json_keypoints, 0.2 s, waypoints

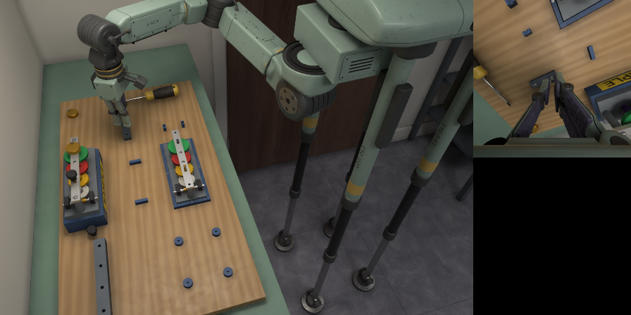R 662 -162 91, 0 0 -100, 48 88 0, 7. Base. Camera 634 658 791, -22 -63 -74, -95 33 1
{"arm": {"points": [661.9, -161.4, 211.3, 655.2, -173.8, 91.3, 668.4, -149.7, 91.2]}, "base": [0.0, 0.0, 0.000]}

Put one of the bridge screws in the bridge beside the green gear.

{"arm": {"points": [631.0, -137.1, 243.3, 628.8, -147.1, 123.3, 633.4, -127.7, 123.3]}, "base": [-0.1, 0.0, 0.000]}
